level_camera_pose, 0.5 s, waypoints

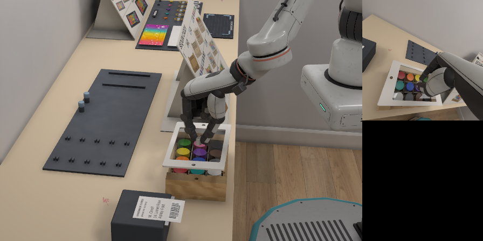R 64 745 1267, -5 100 2, -88 -5 48, 0, tips 23 53 176, 22 82 178, 9 64 89, -15 61 80, -31 60 72. Base. Camera 859, 1 49 87, 100 -2 0
R516686567495600502412495548000t500500500i500500500m500500500r500500500l500500500 B500500500

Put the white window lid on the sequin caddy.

R517689566496600503413495548000t501513496i502486495l501500500
